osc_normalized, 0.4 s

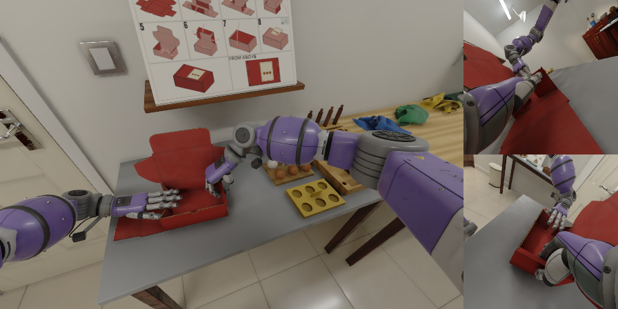R 512 -82 45, -6 -9 -99, 6 99 -10, 4, tips 14 38 122, 22 56 123, 5 57 122, -10 41 59. L 512 131 -12, -2 -53 -85, 6 85 -53, 29, tips 56 -104 74, 27 -142 98, 5 -154 102, -19 -148 95. Base. Head -15 42. Camera 163 -22 530, 72 -19 -67, -26 -97 0

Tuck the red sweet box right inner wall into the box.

[-0.005, -0.020, 0.002, 0.309, -0.025, -0.025, 1.00, 0.000, 0.000, 0.000, -0.001, -0.007, 0.002, 0.000, 0.000, 0.000, 0.000, 0.005, -0.008, 0.000, 0.000, 0.000, 0.000, 0.000, 0.000, 0.45, 0.007, 0.006, -0.002, -0.005, -0.013, -0.007, 0.000, 0.000, 0.000, 0.007, 0.013, 0.013, 0.000, 0.000, 0.000, 0.000, 0.000]
